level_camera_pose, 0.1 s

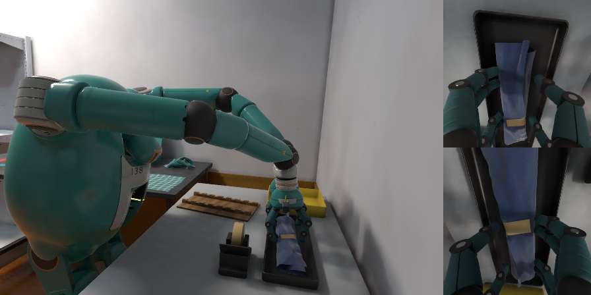R 211 384 774, 11 99 -2, -97 11 20, 58, tips 0 -38 146, 12 37 147, -12 37 147. L 229 383 881, 13 99 -2, 97 -13 -20, 58, tips 0 38 146, 12 -37 147, -12 -37 147. Base. Camera 420, 1 17 99, 100 -5 0
R553596443511599498403511520058t500500500i500500500m500500500 L557596470513599498597487480058t500500500i500500500m500500500 B500500500

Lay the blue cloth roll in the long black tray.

R553594443511599498403511520058m500501500 L557593470513599498597487480058
